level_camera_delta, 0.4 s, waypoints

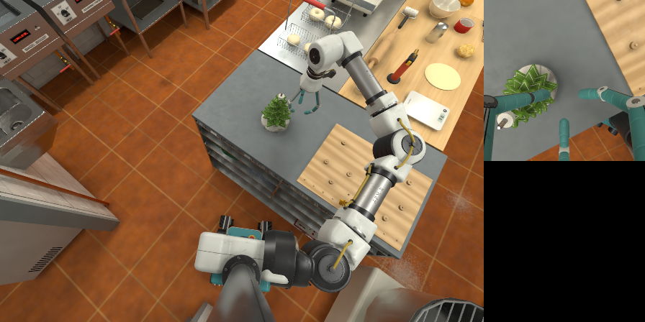R 244 791 547, -1 100 0, -15 0 -99, 48, tips 0 -30 200, 26 15 200, -26 15 200. Base. Camera 1024, 0 93 36, 100 0 0

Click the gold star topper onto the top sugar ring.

R579545363495477505501t500500500i500500500m500500500 B500500500
